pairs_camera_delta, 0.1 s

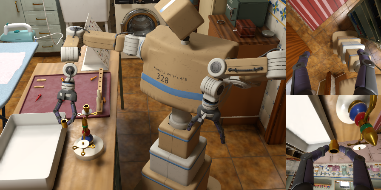R -358 121 1379, -13 99 5, 97 13 -21, 23, tips 0 -19 146, 0 21 146. L 257 161 1237, 1 81 58, -85 -30 44, 126, tips 0 75 146, 0 -74 147. Base. Camera 1894, -1 -81 -58

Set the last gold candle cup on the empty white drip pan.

R: position x=+41 y=+16 z=-41 rotation rx=+1.1 ry=-3.5 rz=-2.9 grip=-15 thumb thumb_x=+0 thumb_y=+16 thumb_z=-6 index index_x=+0 index_y=-24 index_z=-9 | L: position x=+0 y=+0 z=+0 rotation rx=+0.1 ry=+0.0 rz=+0.0
